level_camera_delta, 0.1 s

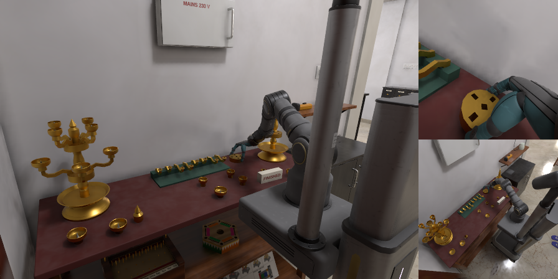R 153 505 1213, -35 91 -20, -57 -4 82, 75, tips 12 -4 104, 20 82 106, 5 84 105. Base. Camera 523, 0 32 95, 100 -1 0

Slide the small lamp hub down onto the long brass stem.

R500500500500500500498t500501500i500505499m500495500 B500500500
